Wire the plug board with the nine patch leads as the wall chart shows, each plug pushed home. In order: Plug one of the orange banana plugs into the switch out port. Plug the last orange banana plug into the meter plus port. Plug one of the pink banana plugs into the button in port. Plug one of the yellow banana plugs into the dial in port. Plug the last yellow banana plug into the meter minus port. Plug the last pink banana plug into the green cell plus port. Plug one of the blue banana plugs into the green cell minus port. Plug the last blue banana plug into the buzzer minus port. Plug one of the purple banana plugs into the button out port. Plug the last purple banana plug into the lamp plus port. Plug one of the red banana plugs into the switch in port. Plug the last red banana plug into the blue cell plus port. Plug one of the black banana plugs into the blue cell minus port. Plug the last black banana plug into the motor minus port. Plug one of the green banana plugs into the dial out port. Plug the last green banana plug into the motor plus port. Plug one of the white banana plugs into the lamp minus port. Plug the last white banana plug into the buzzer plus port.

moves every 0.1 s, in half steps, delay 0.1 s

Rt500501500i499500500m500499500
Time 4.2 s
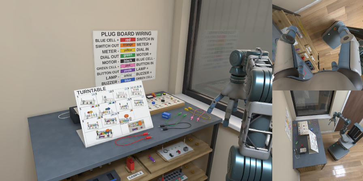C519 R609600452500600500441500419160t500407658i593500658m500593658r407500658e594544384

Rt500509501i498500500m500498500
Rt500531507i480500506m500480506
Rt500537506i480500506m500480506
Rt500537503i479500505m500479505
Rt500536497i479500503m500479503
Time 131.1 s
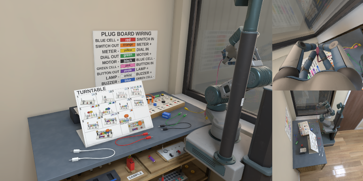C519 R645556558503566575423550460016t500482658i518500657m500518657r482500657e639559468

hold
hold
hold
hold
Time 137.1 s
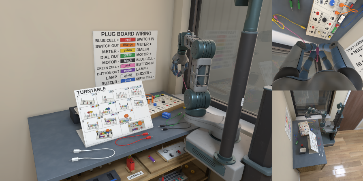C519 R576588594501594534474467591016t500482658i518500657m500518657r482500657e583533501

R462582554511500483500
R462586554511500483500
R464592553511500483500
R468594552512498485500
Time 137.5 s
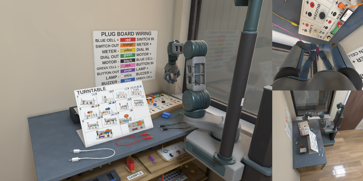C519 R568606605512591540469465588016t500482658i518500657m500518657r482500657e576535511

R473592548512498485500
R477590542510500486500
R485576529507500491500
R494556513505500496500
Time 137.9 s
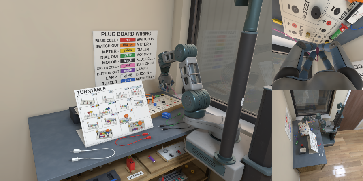C519 R562625616521586546463464586016t500482658i518500657m500518657r482500657e568541524

R499530503
R500510500
hold
hold
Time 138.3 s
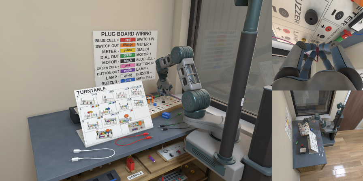C519 R561633617522585547462463585016t500482658i518500657m500518657r482500657e565544528

hold
R500504500
R498508501498500501500
R498510501
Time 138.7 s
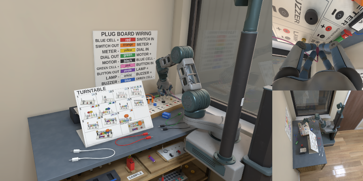C519 R561633617522585548462463585016t500482658i518500657m500518657r482500657e565544528

R500510500
R500510500
R500510500
R500510500
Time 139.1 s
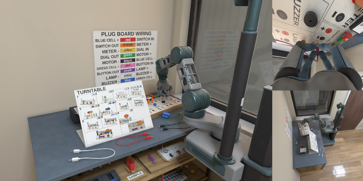C519 R561636617522586547462463585016t500482658i518500657m500518657r482500657e565544529

R502510499
R502512499
R500512500
hold
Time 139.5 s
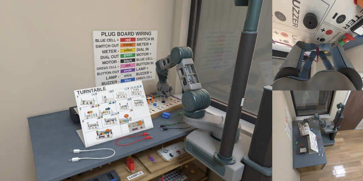C519 R561637617522585547462463585016t500482658i518500657m500518657r482500657e565545529

hold
hold
Rm500488494r512500494
Rm500496498r504500498
R503504501497502503500t500499500i501500500m500501500r499500500
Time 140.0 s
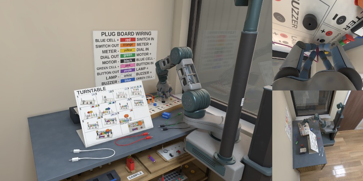C519 R561638617522585547462463585017t500482658i518500657m500518657r482500657e565545530

R503502501496506506500t500496500i504500500m500503500r497500500
R504498505490516514500t500494500i506500500m500504500r495500500
R505494509484526521500t500494500i506500500m500505499r494500500
R507490514476536528500m500505499
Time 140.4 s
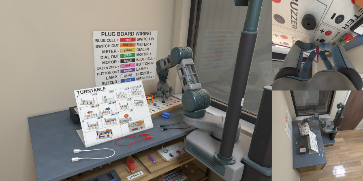C519 R561638617520588543469464588023t500479658i521500657m500521658r479500657e566545531

R508492516470544534500r498500500
R511494517465550534500m500501500
R511498517464550530500r501500500
R507500514468544522500
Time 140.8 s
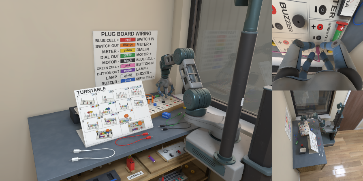C519 R562637620510598519504480598032t500475658i525500657m500526657r475500657e572549542

R507502512476534515500
R505500507486520509500
hold
R499500498
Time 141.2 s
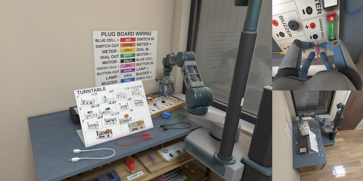C519 R563637622501600500530499595031t500475658i525500657m500525657r475500657e578555553

hold
Rt500505500i495500500m500496500r505500500
hold
Rt500505500m500496500r505500500
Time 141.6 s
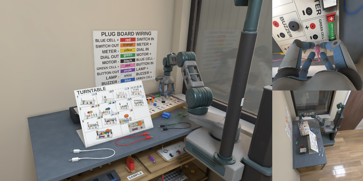C519 R563637621500600500530500595030t500476658i524500657m500525657r476500657e578555553

Rt500505500i495500500m500496500r505500500
Rt500505500i495500500m500496500r505500500
Rt500505500i495500500m500496500r505500500
Rt500506500i495500500m500496500r505500500
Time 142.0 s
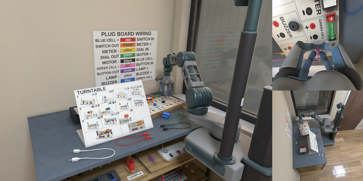C519 R563637621500600500530500595018t500483658i518500657m500520657r482500657e578555553

Rt500506500i495500500m500496500r505500500
Rt500506500i495500500m500496500r501500500
Rt500502499i498500499m500499500r502500499
Rt500513492i481500488m500481489r520500488
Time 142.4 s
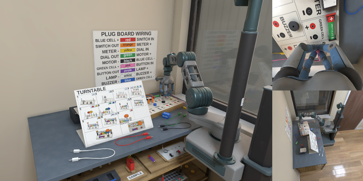C519 R563637621500600500530500595010t500488659i514500658m500517658r486500658e578555553

Rt500523483i466500474m500466475r535500474
Rm500467476r534500475
hold
Ri467500476m500468477
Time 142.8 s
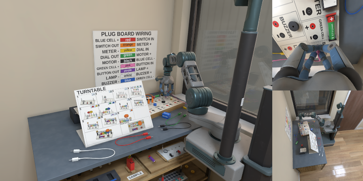C519 R563637621500600500530500595006t500490657i512500657m500515657r488500657e578555553

Ri467500475m500467476r534500475
Rt500522485i466500474m500466475r535500474
R501500502t500523485i465500473m500465474r536500473
Rt500524484i464500472m500465473r537500472
Ri464500471m500464472r537500471
Rt500524483i463500470m500463471r538500470
